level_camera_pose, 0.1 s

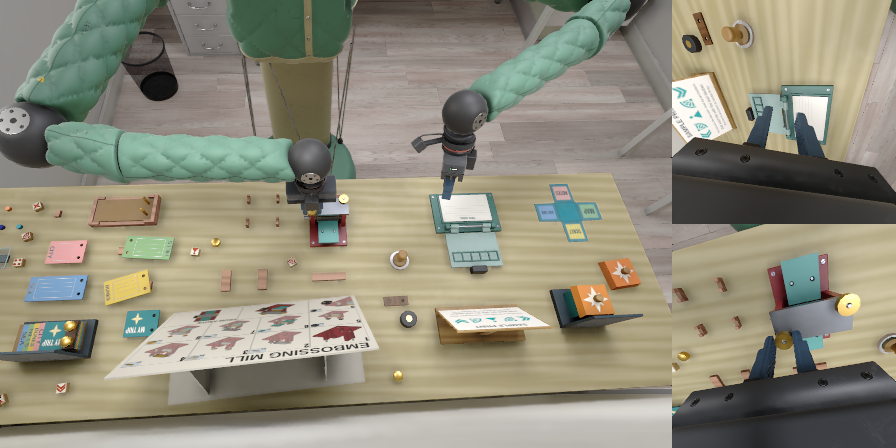R -31 817 420, 0 100 0, 100 0 7, 24. L 300 767 457, 9 95 -30, 27 26 93, 32. Base. Camera 1722, 3 91 42, 100 -4 0
R492704355500600500600500507024 L575692364509595470527526593032 B500500500

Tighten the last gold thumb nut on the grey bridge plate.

R492704355500600500592500460018
